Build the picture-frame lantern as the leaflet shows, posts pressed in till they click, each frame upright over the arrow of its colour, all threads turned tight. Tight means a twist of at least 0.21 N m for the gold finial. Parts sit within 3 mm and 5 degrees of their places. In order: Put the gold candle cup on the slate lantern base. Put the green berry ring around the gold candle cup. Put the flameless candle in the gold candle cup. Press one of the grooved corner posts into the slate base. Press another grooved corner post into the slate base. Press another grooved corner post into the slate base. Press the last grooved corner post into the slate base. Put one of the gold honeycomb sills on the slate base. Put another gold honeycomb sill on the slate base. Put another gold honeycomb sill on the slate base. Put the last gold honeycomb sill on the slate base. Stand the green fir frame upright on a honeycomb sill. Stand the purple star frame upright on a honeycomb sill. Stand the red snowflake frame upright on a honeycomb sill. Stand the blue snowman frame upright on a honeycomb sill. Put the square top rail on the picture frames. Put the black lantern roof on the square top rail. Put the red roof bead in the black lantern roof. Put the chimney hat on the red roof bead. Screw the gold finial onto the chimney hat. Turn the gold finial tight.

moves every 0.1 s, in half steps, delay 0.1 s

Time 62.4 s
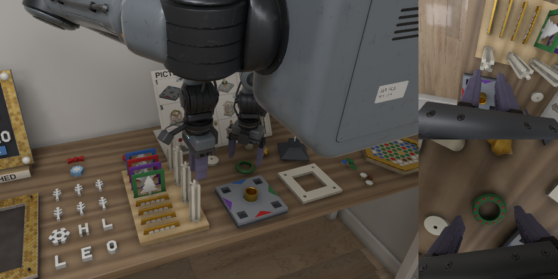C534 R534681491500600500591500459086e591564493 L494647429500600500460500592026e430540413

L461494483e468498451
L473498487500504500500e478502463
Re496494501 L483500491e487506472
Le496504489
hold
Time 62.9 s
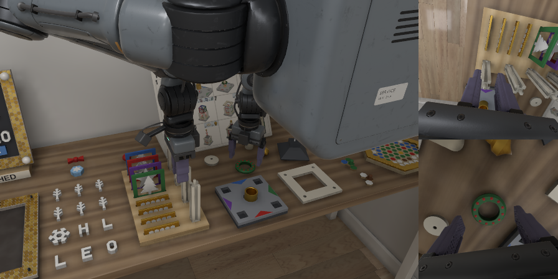C534 R534681491500600500591500459086e590563493 L486646425500600500464500593026e425540403

hold
hold
R502514499
R504528501
R504530499
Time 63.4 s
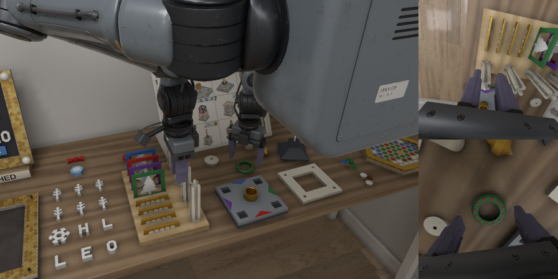C534 R535683492500600500591500459086e590565492 L486646425500600500464500593026e425540403

R500526500
R500520500
R500512500500500500472
hold
hold
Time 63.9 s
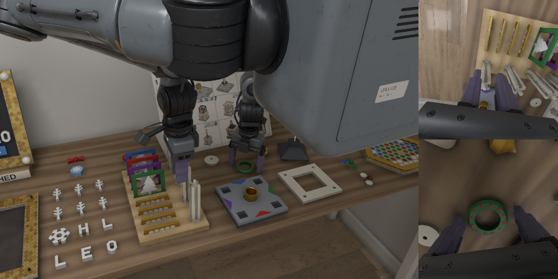C534 R535689491500600500591500459086e589568490 L486646425500600500464500593026e425540403

R500500500
hold
hold
hold
hold
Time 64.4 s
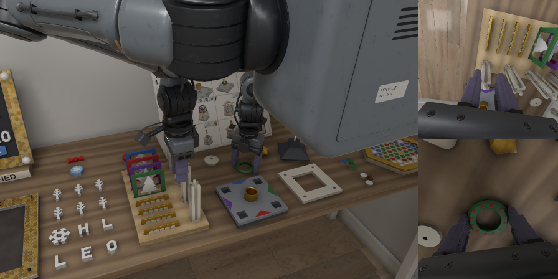C534 R535689492500600500591500459066e589568490 L486646425500600500464500593026e425540403

R500498500
R500488500
R499474498
R500452487500506500500
R501436470500516500500
R500446439500532500500
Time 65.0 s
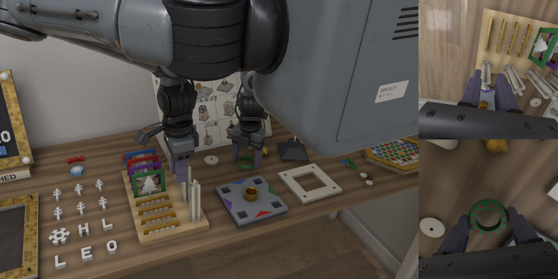C534 R535679488500600500589500454066e593563494 L486646425500600500464500593026e425540403

R499468408500548500500e508508500
R499484394499556498500e498522492
R499490396498556499500e492530488
R498490406498550501500e489530485
R500492418500544500500e486528483
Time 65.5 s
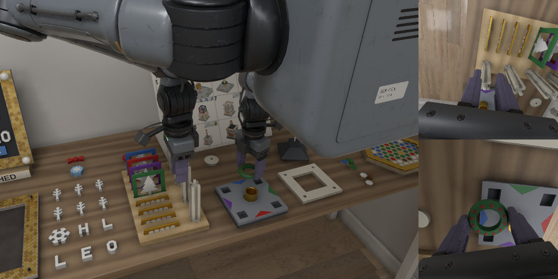C534 R535673462500600500556500417066e593568492 L486646425500600500464500593026e425540403

R500496433500538500500
R499500448500528500500
R501506468499518498500
R500514485
R498510494500502500500
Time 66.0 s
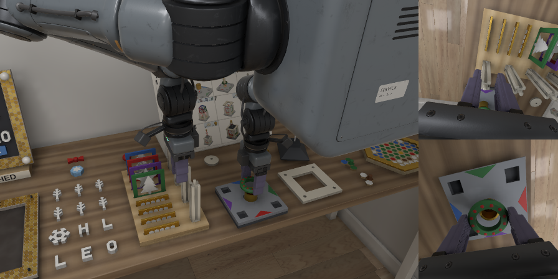C534 R535673450500600500536500407066e590574488 L486646425500600500464500593026e425540403

hold
hold
hold
R502504501
R503508503
R503510503
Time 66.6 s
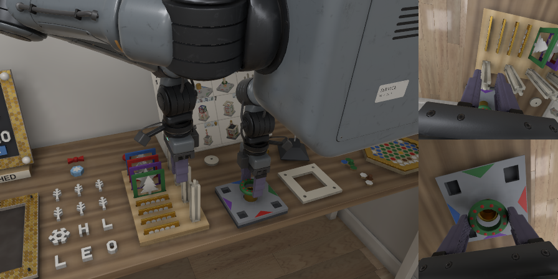C534 R535675450500600500536500407066e590575488 L486646425500600500464500593026e425540403

R502510501
R502510499
R500512500
R500512500
R500510500
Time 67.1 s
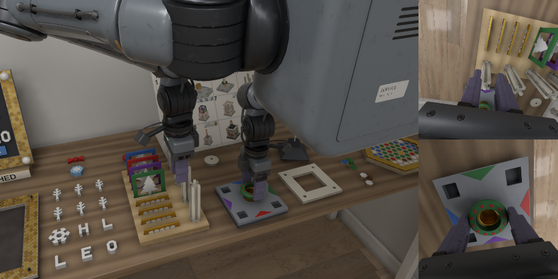C534 R535678450500600500536500407066e590577487 L486646425500600500464500593026e425540403

R500510500
R498510501
R498510501
R500512500
R502512499
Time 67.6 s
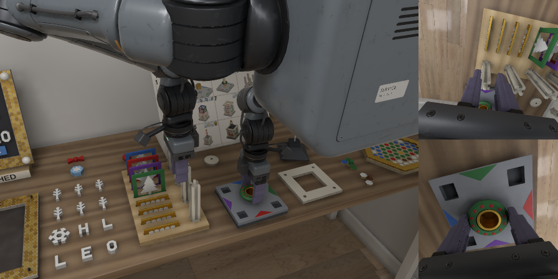C534 R535681450500600500536500407066e590578486 L486646425500600500464500593026e425540403

R502510499
R500508500
hold
R500502500
hold
hold
R500502500500500500514
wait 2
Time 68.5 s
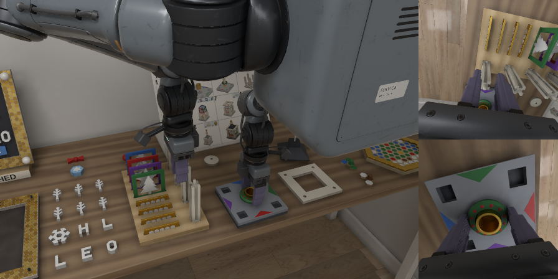C534 R535683450500600500536500407066e590579485 L486646425500600500464500593026e425540403

hold
hold
hold
R500498500
R500486500
R499470504500502500475
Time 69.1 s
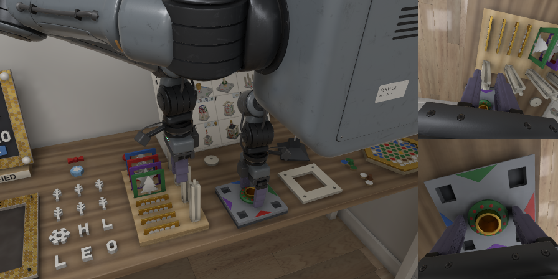C534 R535682450500600500536500407080e590578486 L486646425500600500464500593026e425540403

R501458523e508470520
R503456545e516460526
R506462574
R507472592
R507478598 L500500500
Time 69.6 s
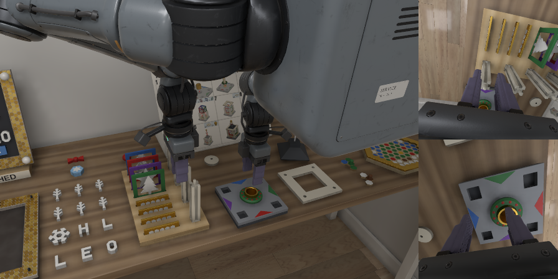C534 R536672465500600500535500406055e596569492 L486646425500600500464500593026e425540403

R507478596
R507478598
R507478598e519466515
R507476598e514466512
R507478596e511470509
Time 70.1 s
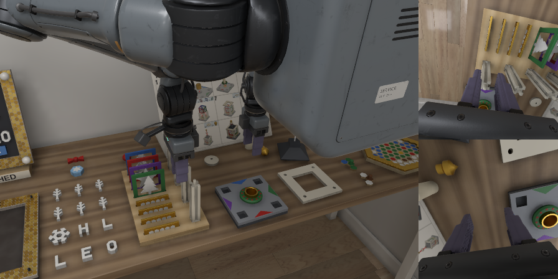C534 R538665492500600500535500406055e602560496 L486646425500600500464500593026e425540403

R506482594
R507486590500500500500
R506490580
R507496569
R504500555
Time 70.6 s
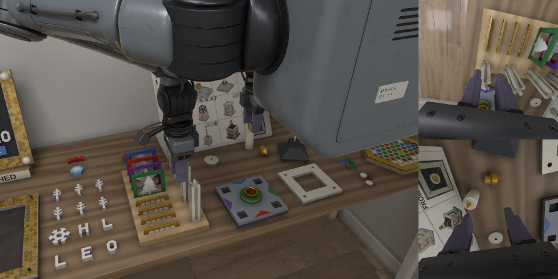C534 R540662516500600500535500406055e601556497 L486646425500600500464500593026e425540403

R502504541
R501510525
R501514510
R501510502
hold
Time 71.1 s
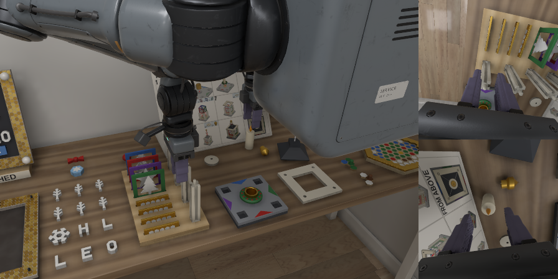C534 R540664522500600500535500406055e598558496 L486646425500600500464500593026e425540403

hold
R500518500
R502536499
R501546498
R501548502
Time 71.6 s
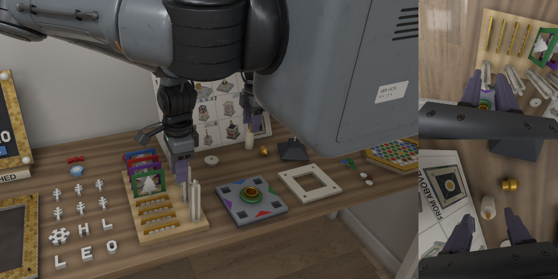C534 R541671522500600500535500406055e596562495 L486646425500600500464500593026e425540403

R498542501501500502500
R500534500
R500522500
R500512500
hold
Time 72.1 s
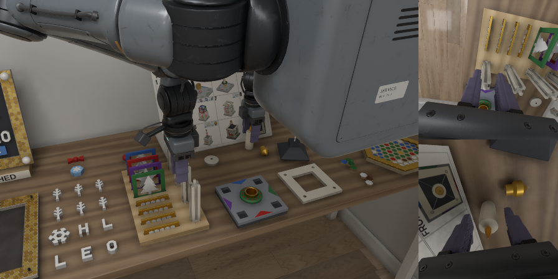C534 R540679522500600500535500406055e593567492 L486646425500600500464500593026e425540403

hold
R500500500500500500465
hold
hold
hold
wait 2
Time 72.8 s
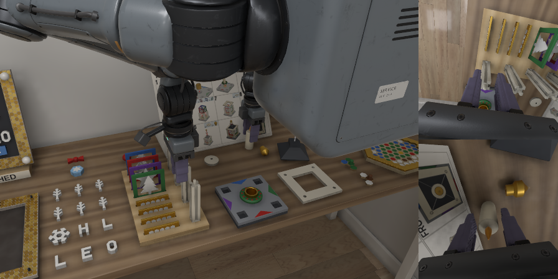C534 R540679522500600500535500406030e593567492 L486646425500600500464500593026e425540403

hold
hold
R500498500
R500488500
R500474500e509478510
R499452490e520464517
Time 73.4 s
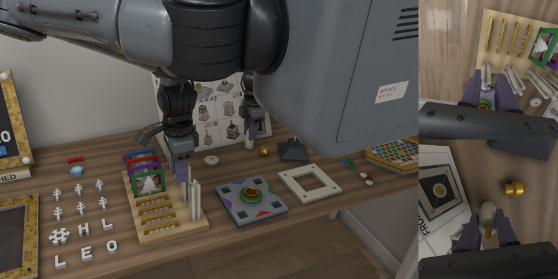C534 R540676522499600500535500406029e594565493 L486646425500600500464500593026e425540403

R498438473
R495450443
R494472414
R492488398
R492492398
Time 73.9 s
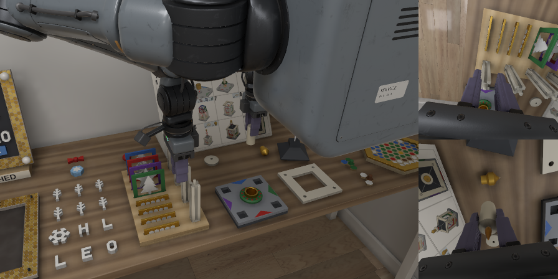C534 R539665504499600500535501406029e603559497 L486646425500600500464500593026e425540403

R492494398e498506499
R491494396e489506497
R491494396
R492496400
R491496402
